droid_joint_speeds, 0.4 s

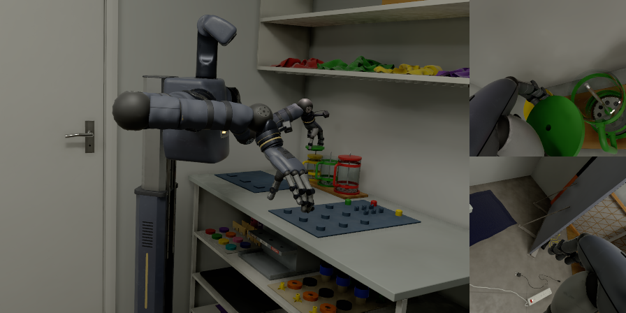R joints 68 101 -68 133 -120 72 -111, 399 -440 240, 0 0 -100, 87 -50 0, 96, tips 15 -12 123, 21 106 124, 4 106 125, -13 107 122, -28 104 102. L joints 5 59 33 81 27 -87 33, 402 743 194, 0 -1 -100, -43 -90 1, 85, tips 16 3 124, 24 -97 125, 6 -98 125, -10 -43 56, -22 -42 51. Torso joints 721. Base. Camera 496 -1617 565, -20 96 -19, 98 21 5

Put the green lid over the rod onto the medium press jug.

[0.00, 0.00, 0.00, 0.00, 0.00, 0.00, 0.00, 0.00, 0.000, 0.000, 0.000, 0.000, 0.000, 0.000, 0.000, 0.000, 0.000, 0.000, 0.000, 0.000, 0.000, 0.000, 0.000, 0.88, 0.18, -0.82, -0.67, -0.08, 0.13, 0.11, 0.26, 0.000, 0.000, 0.000, 0.000, 0.000, 0.000, 0.000, 0.000, 0.000, 0.000, 0.000, 0.000, 0.000, 0.000, 0.000, 0.000, 0.000, 0.000, 0.000]
